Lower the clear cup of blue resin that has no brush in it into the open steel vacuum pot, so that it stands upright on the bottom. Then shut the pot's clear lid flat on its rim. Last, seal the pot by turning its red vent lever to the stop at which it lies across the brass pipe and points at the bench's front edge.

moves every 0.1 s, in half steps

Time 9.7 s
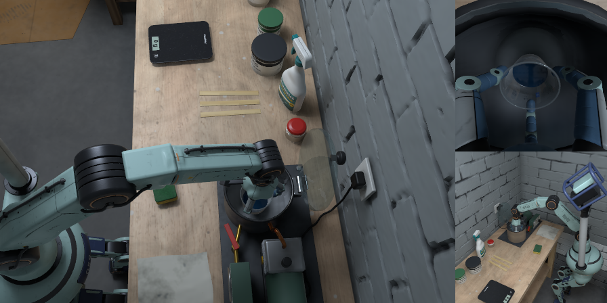C566 R524770337500600500545500589080t500450646i541523646m459523646e446675315

Rt500502500i497498500m503498500
R498502500t500499500i501501500m499501500
Rt500497500i503502500m497502500
R500502500t500495500i504502500m496503500
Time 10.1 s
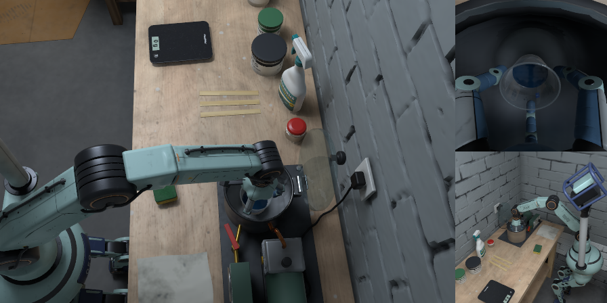C566 R524770337500600500545500589084t500448647i542524646m457524646e446676315

Rt500492500i509505500m491505500
Rt500495500i507504500m493504500
Rt500498500m496503500
hold
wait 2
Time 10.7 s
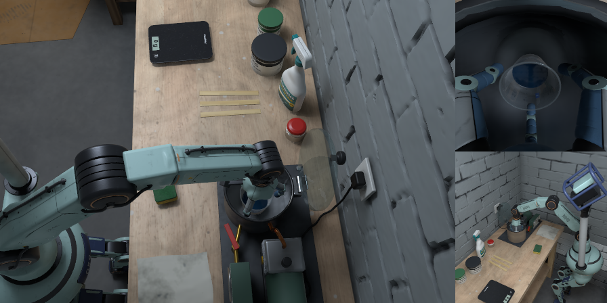C566 R524770337500600500545500589100t500441647i550529646m450529647e446676315

hold
R500480500
R500456500
R500426500
R500404500t500508500i494497500m505497500
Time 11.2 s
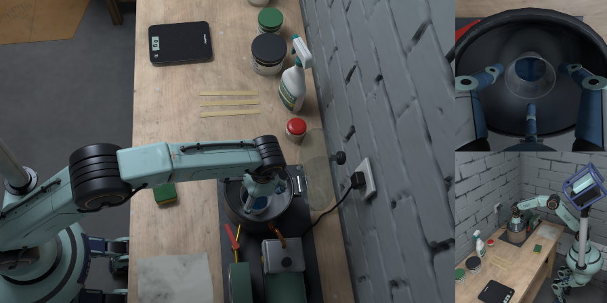C566 R524764337500600500545500589100t500441647i550529646m450529647e444673315

R505390497499500496500t500514500i489494500m511494500
R515386495500500488500i489494500
R533382488501500474500i495497500m505497500
R547386481502498460500t500504500i496498500m504497500
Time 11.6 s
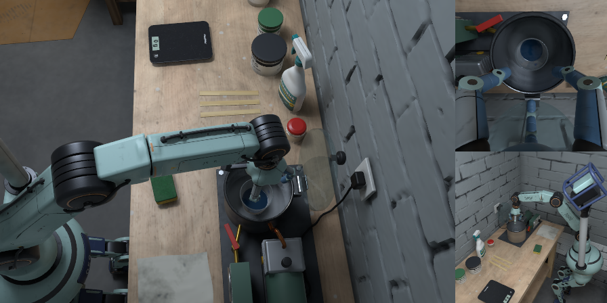C566 R528736336511599501545494589076t500455647i540523646m459524647e438667313

R553390480503498454500t500502500i497498500m503498500
R555390480503500454500t500506499i491495499m509495499
R555392482501500453500t500502500i497499500m503499500
R555398482501500453500t500499500i501500500m500500501
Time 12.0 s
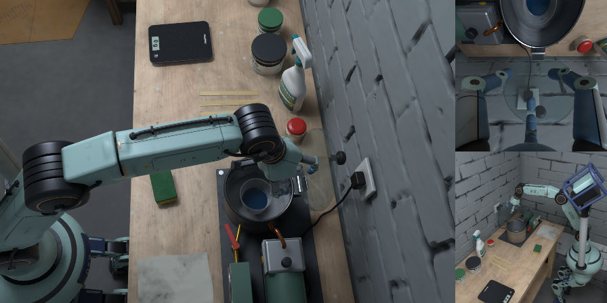C566 R540714332540592503540480589066t500459646i535520646m465520646e429660309

R552430486503500466500m497501500
R553464492502500478500m498501500
R557498499500500488500
R552520504
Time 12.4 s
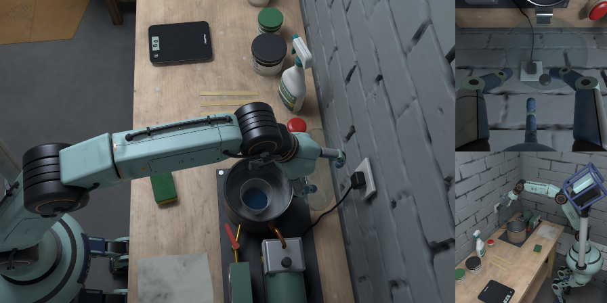C566 R553701330560580504534470589070t500457646i537521646m463521647e432661309

R530536502
R506542499
R494544499
R494540501
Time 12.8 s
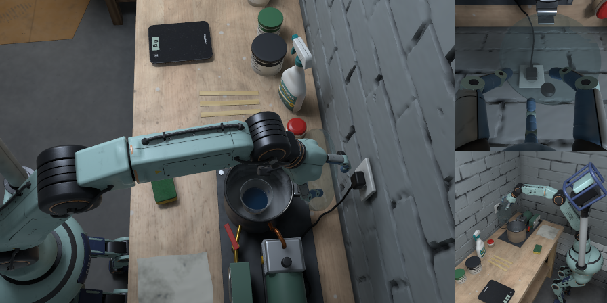C566 R557710330560580504534470589070t500457646i537521646m463521647e434663309

R496522501
hold
hold
R500500500
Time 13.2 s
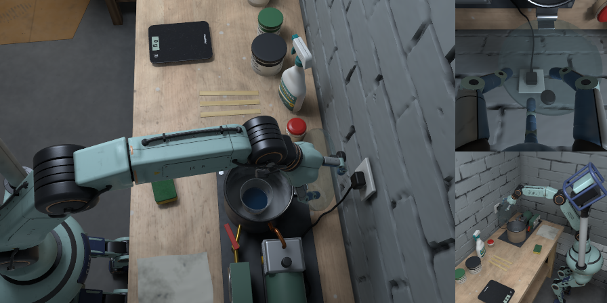C566 R556713330560580504534470589070t500457646i537521646m463521647e434663309

R498500500
R484498499
R466494497
R454492497
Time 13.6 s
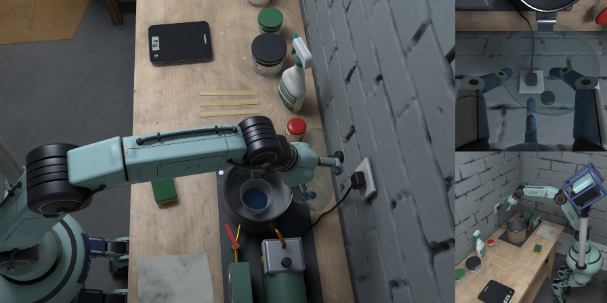C566 R554713330560580504534470589071t500457646i537521646m462522647e430660309

R447492498
R445496497m501499500
R444500497
R435506497500500500500
